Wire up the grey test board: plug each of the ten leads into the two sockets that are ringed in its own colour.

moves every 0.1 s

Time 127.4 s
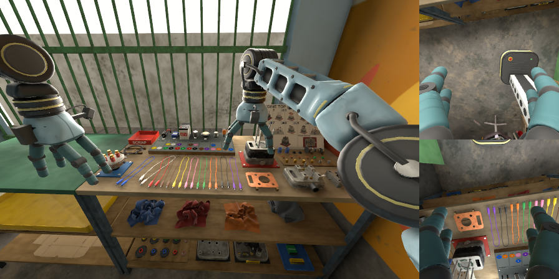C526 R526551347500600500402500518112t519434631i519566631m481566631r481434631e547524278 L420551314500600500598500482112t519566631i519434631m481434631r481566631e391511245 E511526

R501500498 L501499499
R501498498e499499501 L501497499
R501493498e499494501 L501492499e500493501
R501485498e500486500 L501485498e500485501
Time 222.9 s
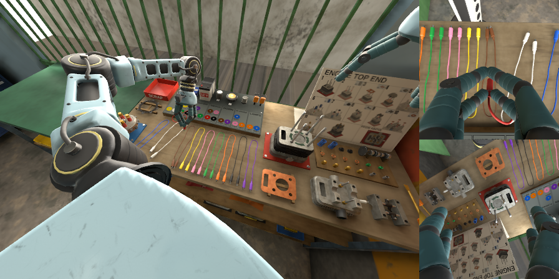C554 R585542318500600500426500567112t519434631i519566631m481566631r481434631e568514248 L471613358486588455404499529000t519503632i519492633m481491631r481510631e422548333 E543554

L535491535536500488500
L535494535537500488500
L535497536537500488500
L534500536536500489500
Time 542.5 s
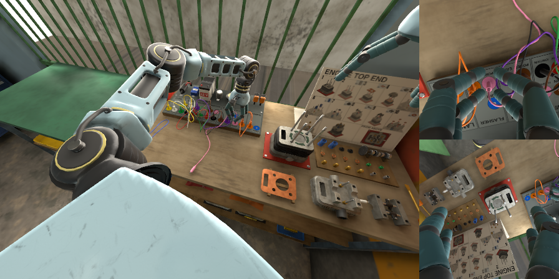C554 R585542318500600500426500567112t519434631i519566631m481566631r481434631e567513248 L526619371490598483415501553010t518513631i519487631m481487631r481515631e467546342 E543554

L468473460486500510500
L461486453482501512500
L459497450480501513500e480502501
L458504448479501514500e481503500
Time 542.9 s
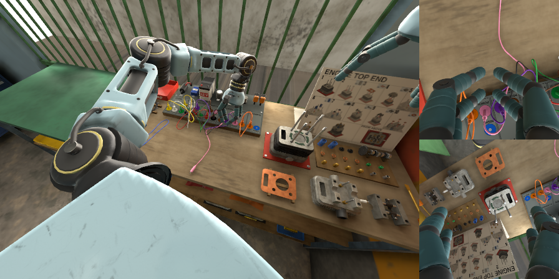C554 R585541318500600500426500567112t519434631i519566631m481566631r481434631e567513248 L514612357479592467415500553010t518513631i519487631m481487631r481513631e459543343 E543554

L458508448479500514500
L457511448479500514500
L457514449479500513500
L458518449480500513500
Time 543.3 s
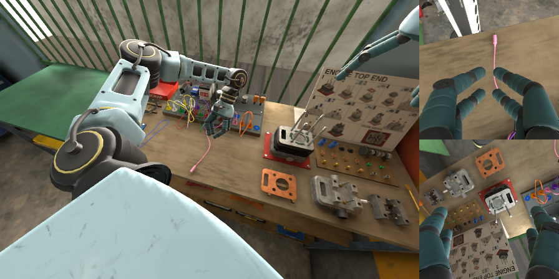C554 R585541318500600500426500567112t519434631i519566631m481566631r481434631e567514248 L500615340466578447416500554010t518513631i519487631m481487631r481513631e451546342 E543554

L458520450480500513500
L462520453481501512500
L467518459483501511500
L476513469488500508500
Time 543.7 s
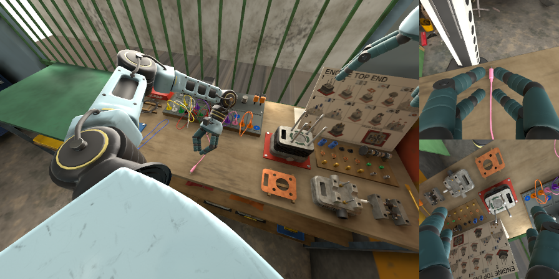C554 R585541318500600500426500567112t519434631i519566631m481566631r481434631e567514248 L487621324456560433416500554010t518513631i519487631m481487631r481513631e447551342 E543554

L486507482
hold
hold
hold
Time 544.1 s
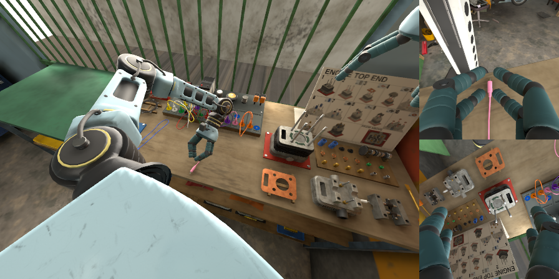C554 R585541318500600500426500567112t519434631i519566631m481566631r481434631e567514248 L483623320454554429416499554010t518513631i519487631m481487631r481513631e445553342 E543554

hold
L497515497494499504500
L495530496487499508500
L494537496482499511500
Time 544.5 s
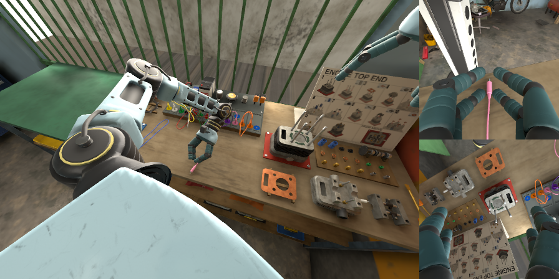C554 R585541318500600500426500567112t519434631i519566631m481566631r481434631e567514249 L482628320452545424415500553010t518513631i519487631m481487631r481513631e449556342 E543554

L496532496481499512500
L498522496485499510500
L499513495489500507500
L499506496494500504500
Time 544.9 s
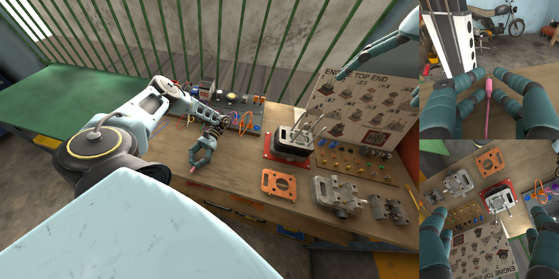C554 R585541318500600500426500567112t519434631i519566631m481566631r481434631e567514248 L481636318449525418415500553010t518513631i519487631m481487631r481513631e459567340 E543554

hold
hold
hold
L500500499
Lt500495500i500505500m500506500r500494500
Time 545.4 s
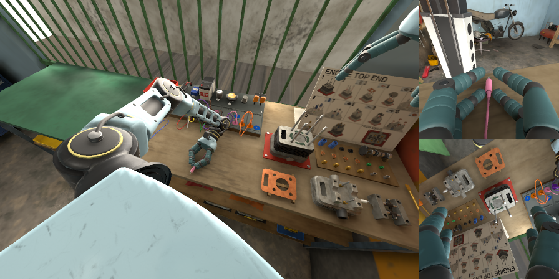C554 R585541318500600500426500567112t519434631i519566631m481566631r481434631e567514248 L481636318449523417415499553009t518513631i519487631m481487631r481513631e461569340 E543554

hold
Lt500495500i500505500m500506500r500494500
Lt500495500i500505500m500501499r500499499
L500500499t500499499i500502499m500504498r500496498
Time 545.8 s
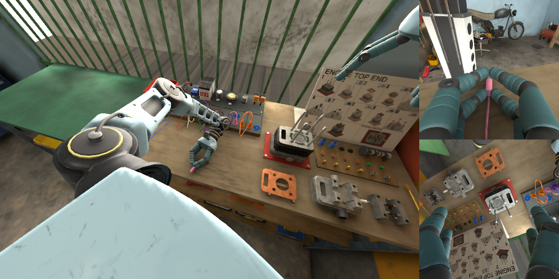C554 R585541318500600500426500567112t519434631i519566631m481566631r481434631e567514248 L481636318449523418415499553000t518507631i519493631m481490632r481510632e461569340 E543554

L500502499t500497498i500506497m500509496r500491496
L500503499t500495497i500510495m500514494r500487494
Lt500493497i500511494m500516493r500485493
Lt500496498i500508496m500512495r500488495
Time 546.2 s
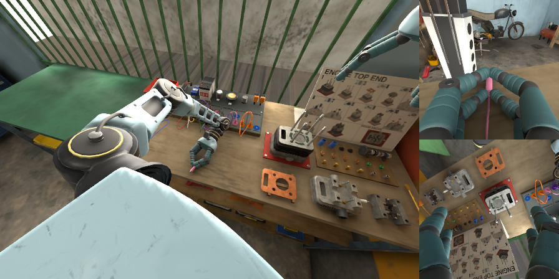C554 R585541318500600500426500567112t519434631i519566631m481566631r481434631e567514249 L481636319449523417415500553000t518506630i519495630m481491631r481508631e461569340 E543554

Lt500494497i500510495m500515493r500486494
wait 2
L499501499t500495498i500509496m500513494r500487494
L499500499t500496499i500508497m500512495r500488495
L499497499i500507497m500511495r500489496
L500494499t500496499i500506497r500490496
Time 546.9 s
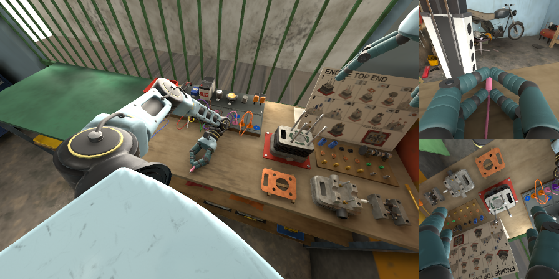C554 R585541318500600500426500567112t519434631i519566631m481566631r481434631e567514249 L481636319449523417415500553000t518507630i519495630m481491631r481508631e461569340 E543554

L500488500502500499500m500511496
L501484501503500498500i500506497
L501486501
Lm500510496
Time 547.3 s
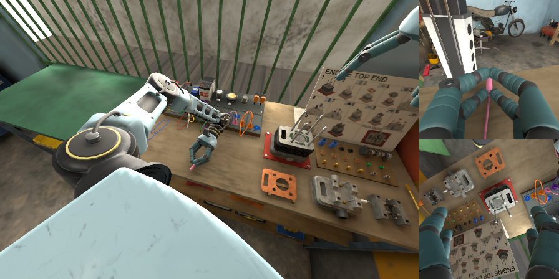C554 R585541318500600500426500567112t519434631i519566631m481566631r481434631e567514248 L482632319449526418415500553000t518506630i519494630m481491632r481508631e458566341 E543554

Lr500490496
hold
hold
hold
L503483512508499495500
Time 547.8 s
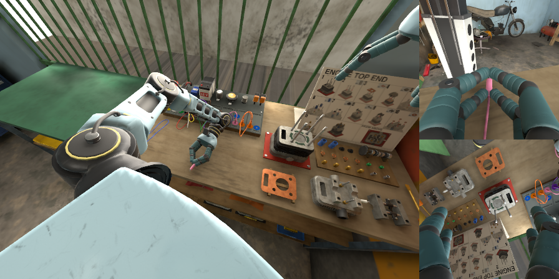C554 R585541318500600500426500567112t519434631i519566631m481566631r481434631e567514248 L482632319449526418415500553000t518506630i519494630m481491632r481509632e458565341 E543554

L507468527516497491500
L512459541524496486500e473456505
L514462548528495484500
L516467552530495483500
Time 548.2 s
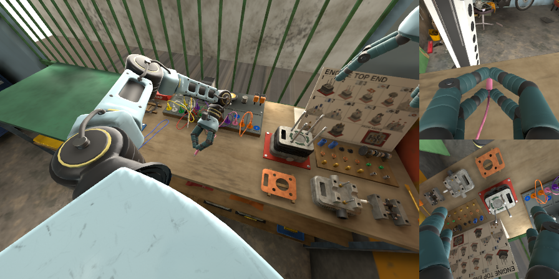C554 R585541318500600500426500567112t519434631i519566631m481566631r481434631e567513248 L486621333459555427413500549000t518506630i519494630m481491632r481509632e450554342 E543554

L516470554532494483500
L516473555533494483500
L517477555533494484500
L517481556534494484500
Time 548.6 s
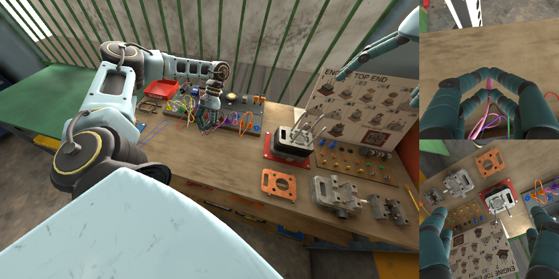C554 R585542318500600500426500567112t519434631i519566631m481566631r481434631e567513248 L491614350475582448410500543000t518506630i519494630m481491632r481509632e442545341 E543554

L518486556535494485500
L519490557536494485500
L519494557536494486500
L519498557536494487500
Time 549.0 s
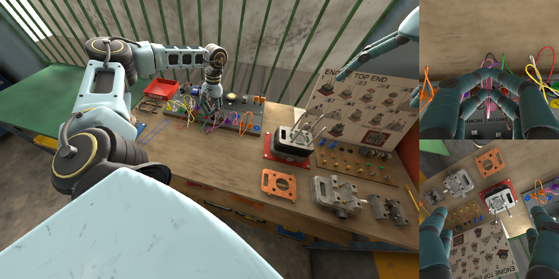C554 R585541318500600500426500567112t519434631i519566631m481566631r481434631e567513248 L498610373495599488406500535000t518506630i519494630m481491632r481509632e437542340 E543554

L519501556535495488500
L517502550531495489500e498499499
L515502540526496491500
L509501524517498494500
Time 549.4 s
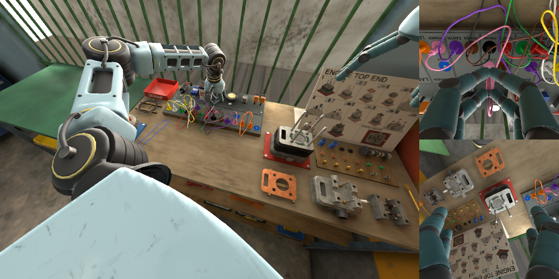C554 R585541318500600500426500567112t519434631i519566631m481566631r481434631e567513248 L504610391507597522404500529000t518506630i519494630m481491632r481509632e436542339 E543554

L505501511
hold
hold
hold
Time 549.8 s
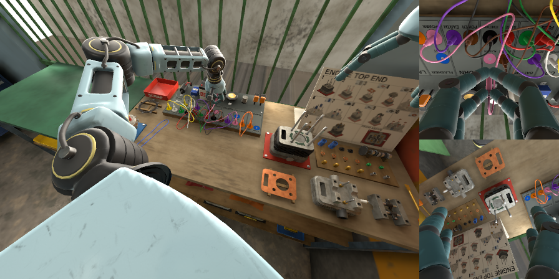C554 R585541318500600500426500567112t519434631i519566631m481566631r481434631e567513248 L505611393508596527404500529000t518506630i519494630m481491632r481509632e436542339 E543554

hold
hold
L498520496501500500500
L497539495501500501500
L498545497
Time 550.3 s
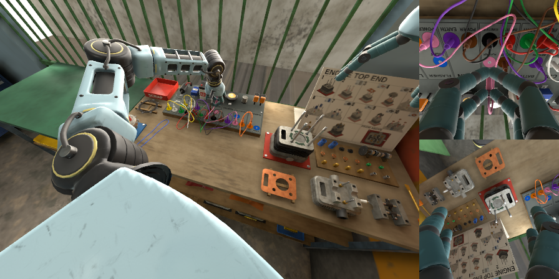C554 R585541318500600500426500567112t519434631i519566631m481566631r481434631e567513248 L504616392508596527404500529000t518506630i519494630m481491632r481509632e436544339 E543554

L500535500
L500523501t500497499
L499516499500500501500
L500510498497500502500i500506498
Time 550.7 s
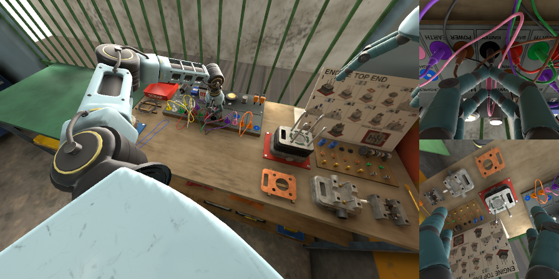C554 R585541318500600500426500567112t519434631i519566631m481566631r481434631e567513248 L504626393507596527404499529000t518506631i519494630m481491632r481509632e438547340 E543554

L500507497494499503500
L498505499488499504500
L496504501484500505500
L497503502482500506500
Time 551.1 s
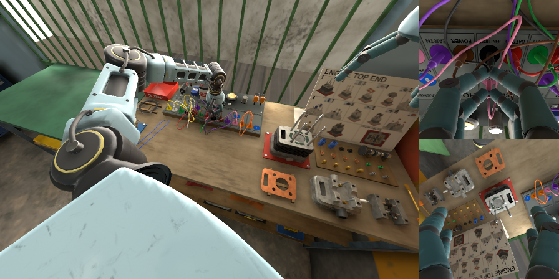C554 R585541318500600500426500567112t519434631i519566631m481566631r481434631e567514249 L504627393503598517404498529000t518506631i519494631m481491632r481508631e443547342 E543554

L500502502483500505500
L501502501488500504500
hold
hold
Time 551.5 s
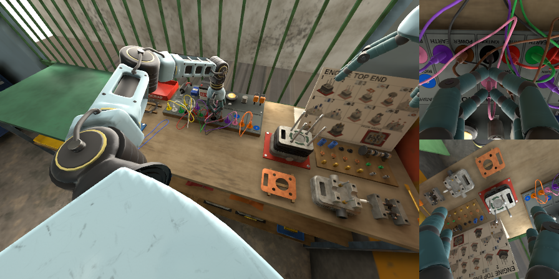C554 R585542318500600500426500567112t519434631i519566631m481566631r481434631e567514249 L504627394499600503404498529000t518506631i519494631m481492631r481508631e450549343 E543554

L498504498498500501500
hold
hold
hold
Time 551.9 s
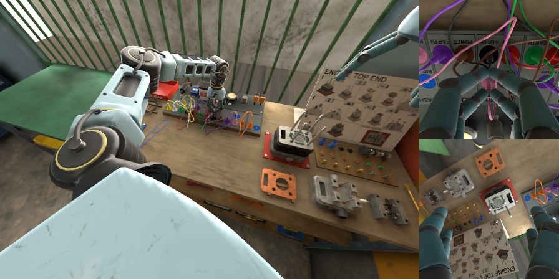C554 R585541318500600500426500567112t519434631i519566631m481566631r481434631e567514249 L504627394499600502404498529000t518506631i519494631m481491631r481508631e451549343 E543554

L499504498493500502500t500496498i500509496m500512495r500488495
L499505499488500504500t500495498
L499507500485500505500
L499509499486500505500t500496498i500507497m500510496r500489496
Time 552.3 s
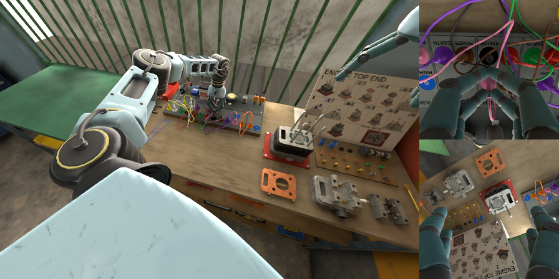C554 R585541318500600500426500567112t519434631i519566631m481566631r481434631e567514249 L504627395496600492404498529000t518506630i519494631m481492631r481509631e457551343 E543554

L499510498490500503500r500489496
L499511497i500508496m500511496
Li500507497m500510497
L498509498
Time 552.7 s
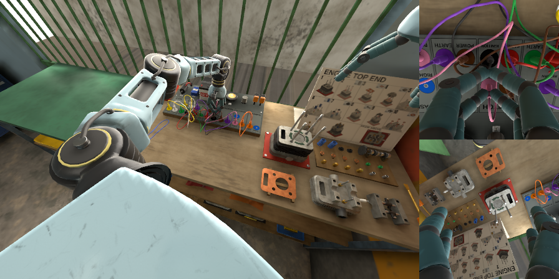C554 R585541318500600500426500567112t519434631i519566631m481566631r481434631e567514250 L505627395495599487404499529000t518506630i519494631m481492631r481509631e463553344 E543554

hold
hold
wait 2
L499501498
L500494498
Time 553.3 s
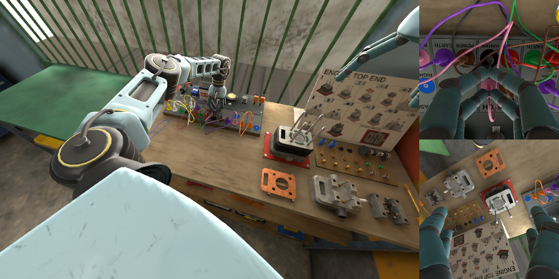C554 R585541318500600500426500567112t519434631i519566631m481566631r481434631e567514250 L505627395494599487404498529000t518506630i519494631m481492631r481509631e463553344 E543554

L500493498m500511496
Li500509496m500512495r500487495
Lt500495498
hold
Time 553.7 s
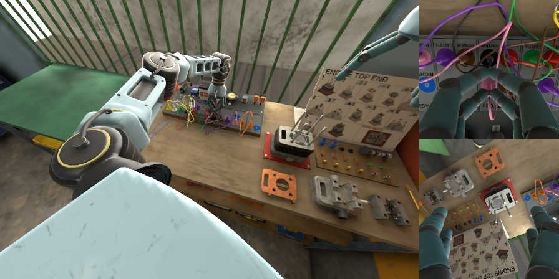C554 R585541318500600500426500567112t519434631i519566631m481566631r481434631e567513248 L505626393494599485404498529000t518506630i519494631m481492632r481509632e462552342 E543554

hold
hold
Lt500497498i500508496m500510495r500489495
L500497498t500501499i500502498m500504497r500495497
Lt500505501i500496500m500497499r500502499
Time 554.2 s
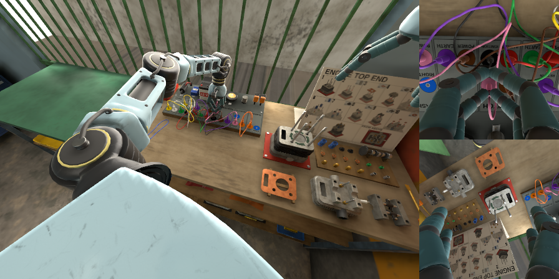C554 R585541318500600500426500567112t519434631i519566631m481566631r481434631e567513248 L505626393494599485404498529000t518507630i519493630m481492631r481509632e463552342 E543554

Lt500506501i500493501m500495500r500504499
Li500493501m500495500r500504499
hold
Li500498500m500499500r500501500
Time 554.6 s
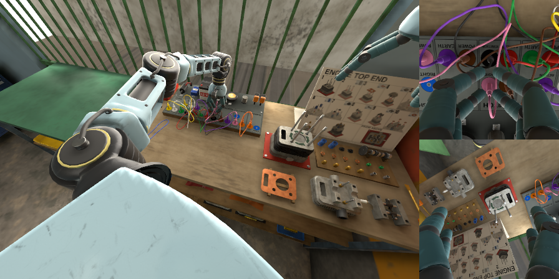C554 R585541318500600500426500567112t519434631i519566631m481566631r481434631e567513248 L505625393494599485404498529010t518513631i519486631m481487631r481513631e463552342 E543554

hold
L499498498i500501500
L499496498
L499491498
L500485498
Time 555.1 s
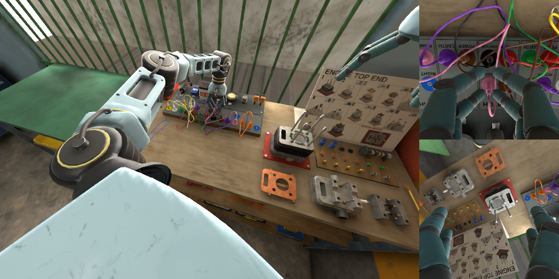C554 R585541318500600500426500567112t519434631i519566631m481566631r481434631e567513248 L504624393494599485404498529009t518513631i519487631m481487631r481513631e462551342 E543554

L493476494498501501500
L481466487493503501500
L466465479488505503500
L454473473483507505500e475488499
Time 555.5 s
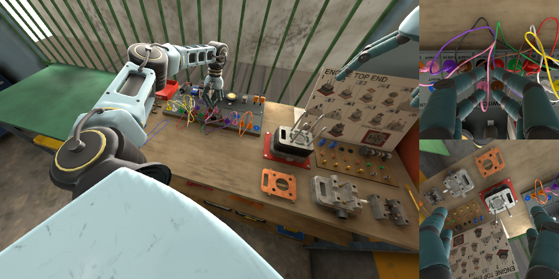C554 R585541318500600500426500567112t519434631i519566631m481566631r481434631e567513248 L498614389491597477405499533009t518513631i519487631m481487631r481513631e456547343 E543554

L446485470480509507500
L443493468478509509500
L443498467478510509500
L443500466479509510500
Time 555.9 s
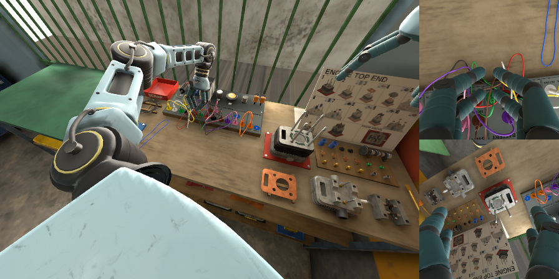C554 R585541318500600500426500567112t519434631i519566631m481566631r481434631e567514248 L479611379479588457410500543009t518513631i519487631m481487631r481513631e447546342 E543554

L443502466481509510500
L442504466482508510500
L442506465484507509500
L442507465486507508500
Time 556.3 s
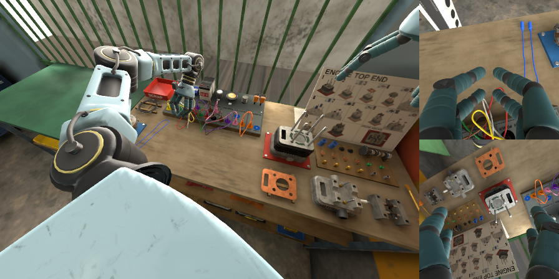C554 R585541318500600500426500567112t519434631i519566631m481566631r481434631e567514248 L460613368466575444414500551009t518513631i519487631m481487631r481513631e437547340 E543554

L443509465488506508500
L443511465489505507500
L444512465491504506500
L444514465492504505500
